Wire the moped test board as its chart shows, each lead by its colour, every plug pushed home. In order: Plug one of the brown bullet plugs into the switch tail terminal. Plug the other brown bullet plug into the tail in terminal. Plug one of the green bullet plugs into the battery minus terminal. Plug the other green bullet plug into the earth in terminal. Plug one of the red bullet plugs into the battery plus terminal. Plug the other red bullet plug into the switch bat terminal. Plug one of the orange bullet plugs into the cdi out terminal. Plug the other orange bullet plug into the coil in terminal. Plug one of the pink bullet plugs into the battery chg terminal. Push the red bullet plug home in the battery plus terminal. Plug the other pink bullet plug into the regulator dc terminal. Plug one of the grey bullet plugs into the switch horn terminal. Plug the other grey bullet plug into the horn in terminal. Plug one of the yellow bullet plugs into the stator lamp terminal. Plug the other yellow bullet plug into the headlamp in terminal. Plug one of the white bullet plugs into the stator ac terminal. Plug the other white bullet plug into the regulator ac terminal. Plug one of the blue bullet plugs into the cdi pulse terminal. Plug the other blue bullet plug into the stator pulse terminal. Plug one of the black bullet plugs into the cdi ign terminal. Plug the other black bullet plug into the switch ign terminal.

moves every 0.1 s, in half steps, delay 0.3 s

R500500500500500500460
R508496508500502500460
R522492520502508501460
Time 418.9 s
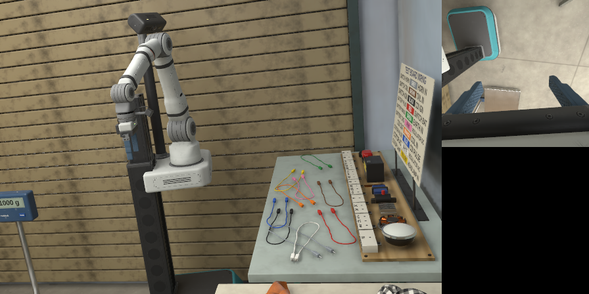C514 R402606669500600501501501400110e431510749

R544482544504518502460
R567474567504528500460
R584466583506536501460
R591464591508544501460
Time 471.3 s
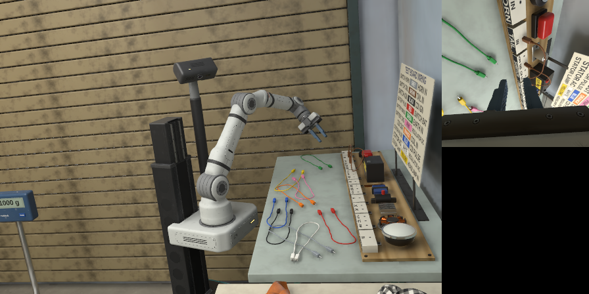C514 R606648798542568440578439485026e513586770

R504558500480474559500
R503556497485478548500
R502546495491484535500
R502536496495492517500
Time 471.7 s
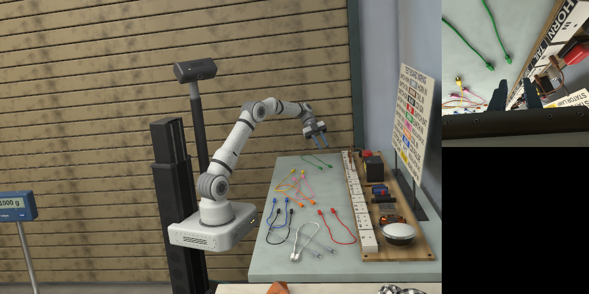C514 R607660799523569432597479512026e524598778

R502524496
R501512498
R500502500
hold
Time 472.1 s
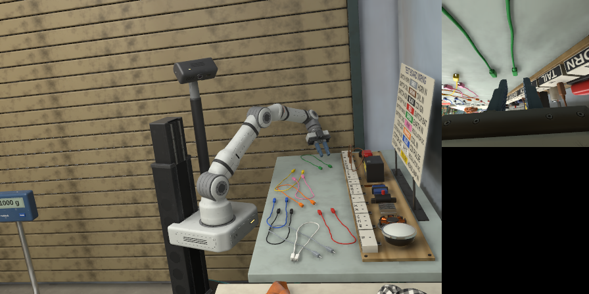C514 R607669798515569429598501521026e530606781

hold
hold
R505512469502500501495
R508524442
R509530440504500500500
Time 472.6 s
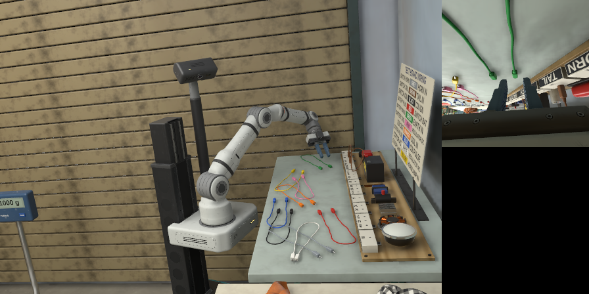C514 R607670798515569429598500522026e530606781

R505530463
R504524482
R502520490500502500500
R502512496
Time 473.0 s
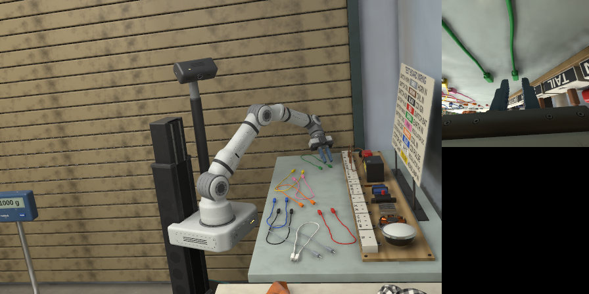C514 R609674789515570431598500522021e530602776

R501506498500500500479
R500500500
hold
hold
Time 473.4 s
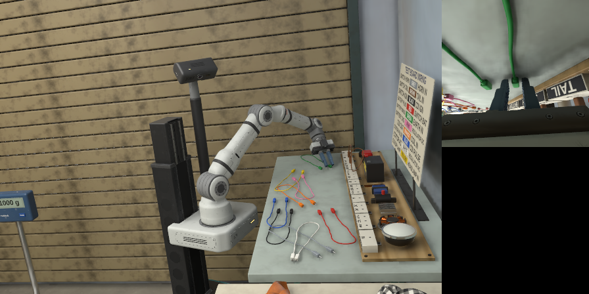C514 R609678787515571431598500521021e531603775

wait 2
R500496500
R500482500
R500462496503502499500
R500432480510510491500
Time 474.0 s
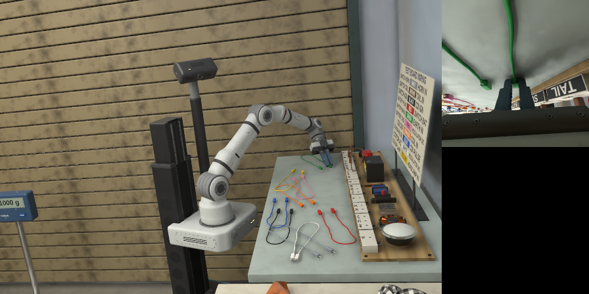C514 R609678787515571431598500521011e531602775

R501412463519522482500
R501412448528536471500
R503426438536546463500
R506442433540550459500
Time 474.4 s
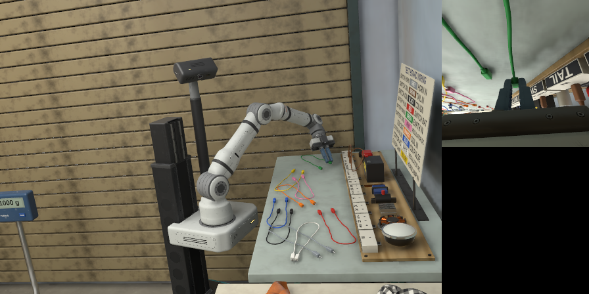C514 R609671786515572432598497518011e529599773

R508452433543550458500
R509462436541548457500
R511468435540548459500
R511474435540550459500
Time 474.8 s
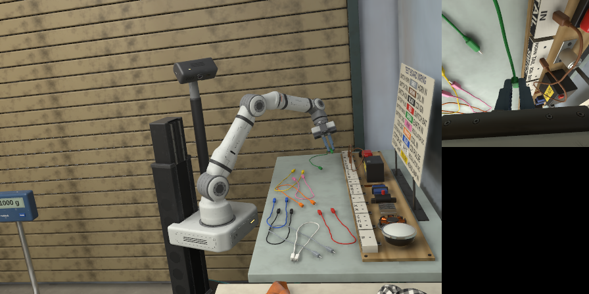C514 R610655773516583447595473485011e522586759

R514478434543550458500
R516482435543550458500
R516484433541548457500
R521490433540548459500
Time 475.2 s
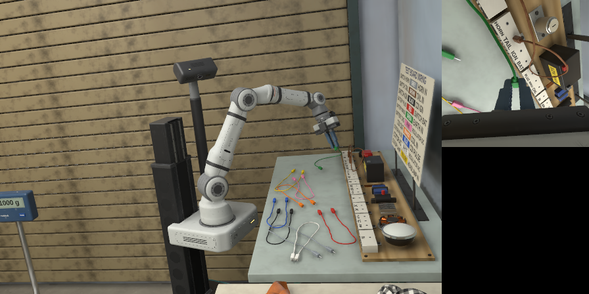C514 R613648760527590466571458444011e512576745

R523494429540550459500
R526504426540550459500
R530516426540548459500
R530532437537542462500
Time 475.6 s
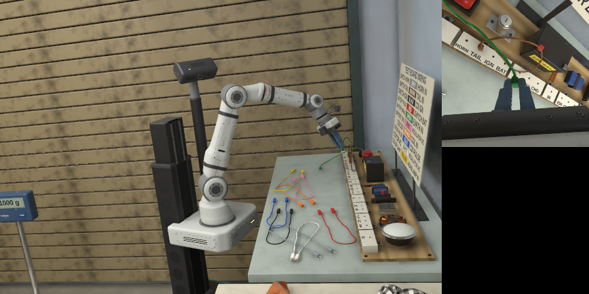C514 R616645746545587481532464412011e502571736

R526548450529536469500
R517558471520524480500
R510560487512514488500
R502550496
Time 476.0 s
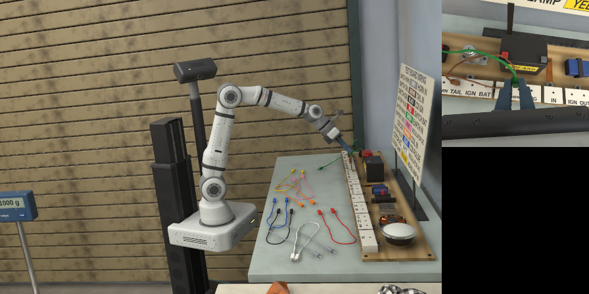C514 R622648731563576486492488401011e499569731

R493534501
R484516502
R479506504
R483500503
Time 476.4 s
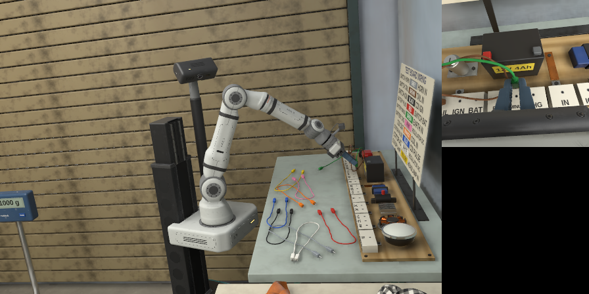C514 R625660727569571486480500402011e504571730

hold
hold
hold
R500500500
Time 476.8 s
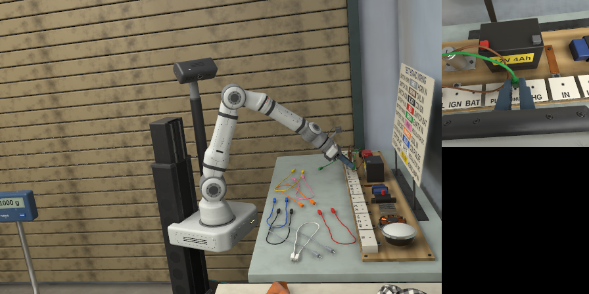C514 R621662728569571486480500402011e502570730

hold
R501504503
R503508503
R503516503
R502522501
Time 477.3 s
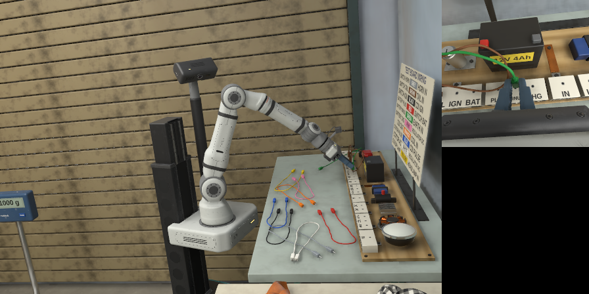C514 R621662728569571485480500402011e502570730

R504530500
R507536499
R509538500
R512542499
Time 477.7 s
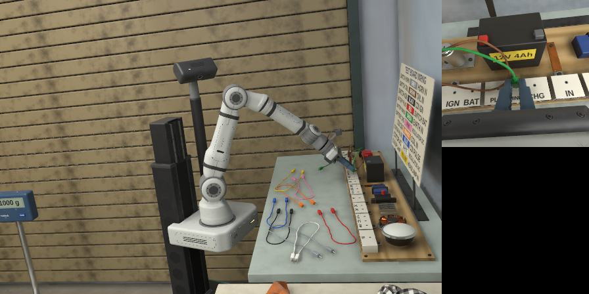C514 R622665728570570485480500402011e504571730

R506530501
R500516500
R499514502
R499512502
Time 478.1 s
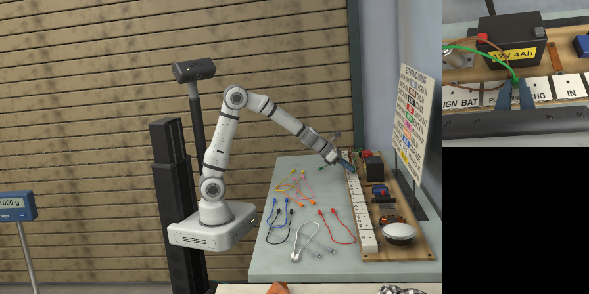C514 R622667728571569485480499402011e506572731

hold
hold
R499514502
R500518500503500508500
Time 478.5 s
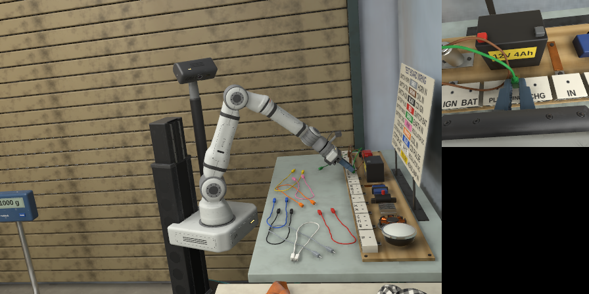C514 R622667728570570485480499402011e505572731

R502524501504500515500
R503530499505500518500
R503536499504500515500
R503538499501500507500
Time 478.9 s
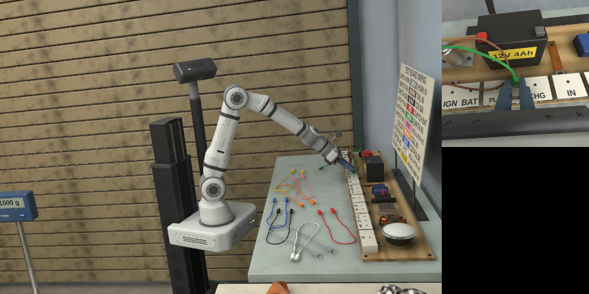C514 R622667728569571486480500402011e505571731

R502540501499502497500
R500536500498502490500
R500532500497500488500
R499534502496500489500
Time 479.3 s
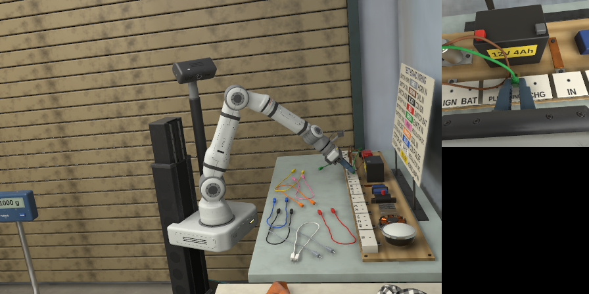C514 R622668728567573486480500402012e506572730

R497534501498500490500
hold
R497534503
R497536501502498514500
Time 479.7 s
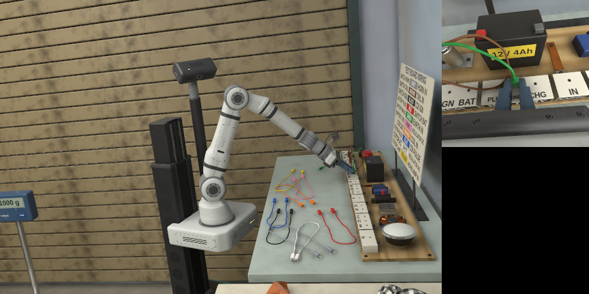C514 R622668728575565484479499402011e506572731

R497538501505498519500
R500540500506498522500
R500540500505500519500
hold
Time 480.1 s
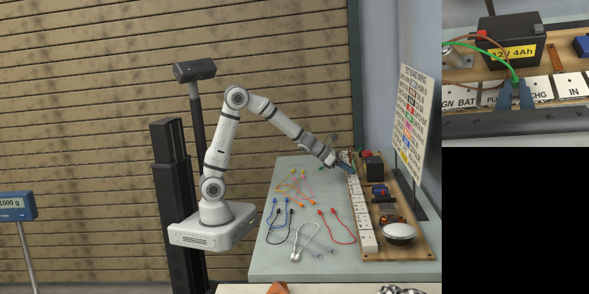C514 R622668728576563484479500402011e506572731

R502538501501498512500
hold
hold
hold
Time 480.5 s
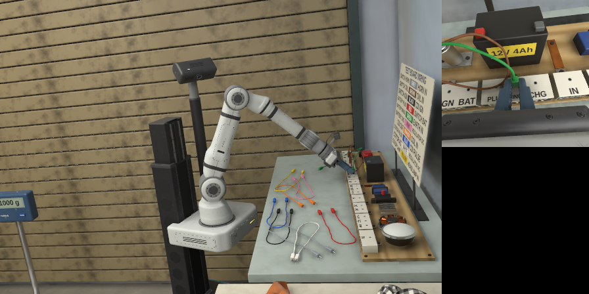C514 R621669728572567485479500402011e506572731

R497524501
R493512501
R493508501
hold
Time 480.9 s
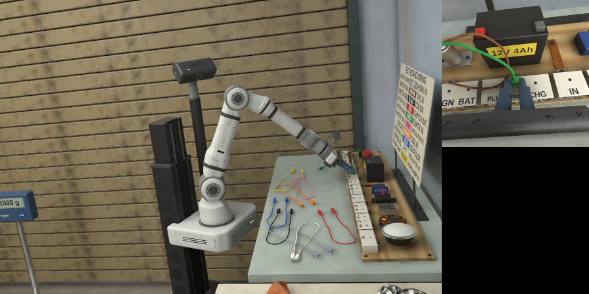C514 R621669728572568485480500402011e506572731

hold
hold
R500500500500500500500
hold
